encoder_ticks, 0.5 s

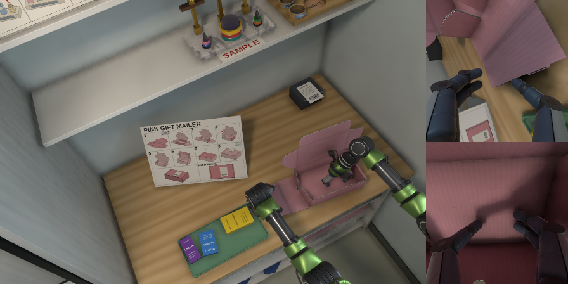R joints -8 33 70 39 -91 107, 661 -67 19, 1 0 -100, -7 -100 0, 53, tips 0 -34 145, 12 35 146, -12 36 146. L joints 7 35 68 2 -100 -57, 730 216 38, 44 -51 -74, -46 58 -68, 49, tips 0 34 145, 12 -33 146, -12 -33 146. Torso joints 537. Base. Camera 181 512 1411, 55 -13 -83, -42 -90 -14
1954,2423,2840,2489,1008,3266,53,0,-34,145,12,35,146,-12,36,146,2125,2442,2825,2067,905,1401,49,0,34,145,12,-33,146,-12,-33,146,537,0,0,2048

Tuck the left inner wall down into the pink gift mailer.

1956,2419,2829,2493,1017,3257,59,0,-39,146,12,37,147,-12,37,147,2075,2423,2879,2045,827,1731,40,0,28,145,12,-27,146,-12,-27,146,536,0,0,2048
